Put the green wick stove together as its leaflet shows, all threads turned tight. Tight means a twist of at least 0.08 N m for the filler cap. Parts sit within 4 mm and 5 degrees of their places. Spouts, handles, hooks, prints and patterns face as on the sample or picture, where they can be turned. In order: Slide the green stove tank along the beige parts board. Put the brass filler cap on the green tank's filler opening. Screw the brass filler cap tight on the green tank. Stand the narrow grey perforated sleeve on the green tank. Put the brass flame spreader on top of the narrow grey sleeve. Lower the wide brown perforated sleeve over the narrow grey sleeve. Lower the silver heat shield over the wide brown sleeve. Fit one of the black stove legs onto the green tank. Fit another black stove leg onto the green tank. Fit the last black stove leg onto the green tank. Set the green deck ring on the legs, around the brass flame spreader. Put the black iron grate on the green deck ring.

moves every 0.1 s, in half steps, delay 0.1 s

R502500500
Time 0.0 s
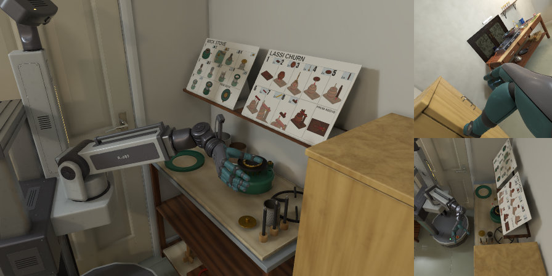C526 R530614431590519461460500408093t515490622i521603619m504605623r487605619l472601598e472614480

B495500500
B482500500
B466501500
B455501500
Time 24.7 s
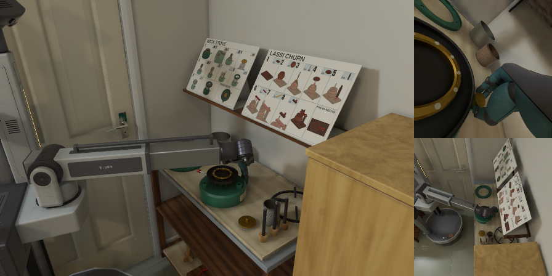C526 R537690549519598511500489599022t513523622i524560622m506560624r492529564l483531556e508642511

R502500500500540498500
R502500500500534500500
R502500500500524500500
R502500500500516498500
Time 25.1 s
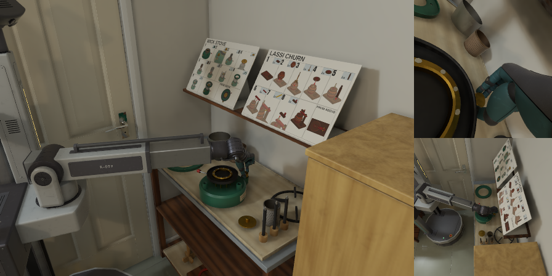C526 R538690549521598505527490596022t513523622i524560622m506561624r492529564l483531556e499642513

hold
R502500500500504500500
hold
hold
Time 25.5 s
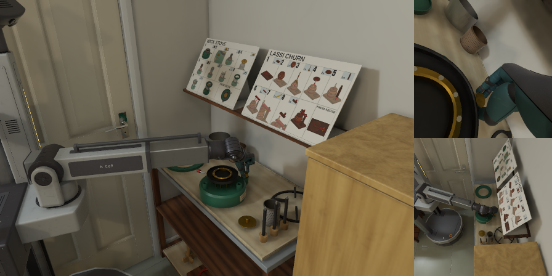C526 R538690549522598503532490594022t513523622i524560622m506560624r492529564l483531556e497642515

Rt501512497i499496499m500493497
Rt500504499i500499500m500498499
Rt500499500i500501500m500501500r500500501
Rr500500499
Ri500501500m500501500r500500499
Rt500499500i500501500r500500499
Rt500497500i500503501m500503500
Rt501494499i500509500m500508499r500500503l500499504
Rt501493499i500513500m500513499l499500505
R500500498t501495500i500512500m500512499r499501509l500499508
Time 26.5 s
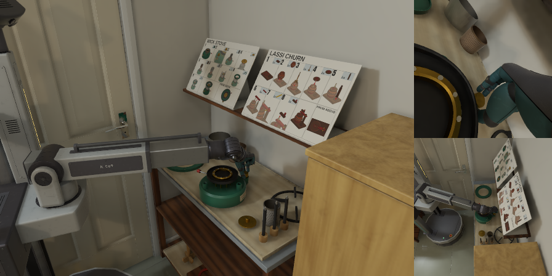C526 R538690549522598503532490594032t513518622i524565623m506565624r492529565l483531557e497642515

Rt501498500i500508499l500501508
Rt501501500i500503499l500501504
Rt501503500r500501503l500501502
Rt500503500r500501503l500501502
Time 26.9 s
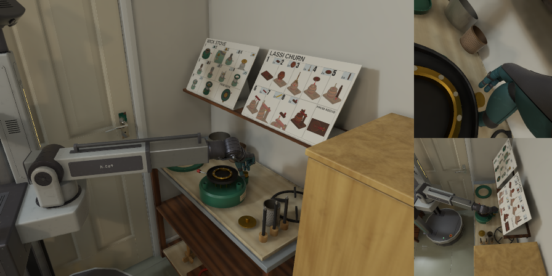C526 R538690548522598503532490594048t515515622i524577623m506577623r492530574l482531566e497642514

Rt500503500
Rr500501503l500501505
hold
R502500500500500502500
R502502500496500508500
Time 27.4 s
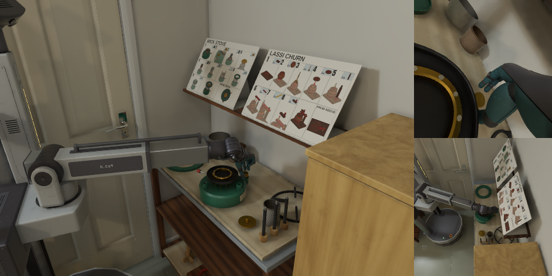C526 R538690548522598503532490594045t515518622i524577623m506577623r492531578l482532570e497642515

R502502502490502516500
R502502502482504528500
R502502502476504534500
R504502502478502530500
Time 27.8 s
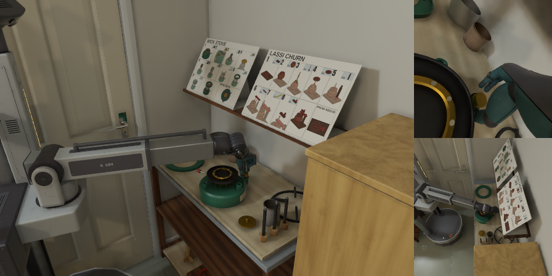C526 R537691548507600493534504594044t515518622i524577623m506577623r492531579l482532571e502639518

R502502502484502522500
R502500502492502512500
hold
R500500498
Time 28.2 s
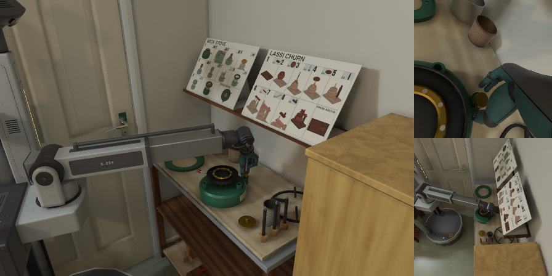C526 R537691549493598483534518592044t515518622i524577623m506577623r492531579l482532571e510636524

hold
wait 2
Rt500502500i500496500m500497500
Rt500504500i500495500m500495500
Ri500495500
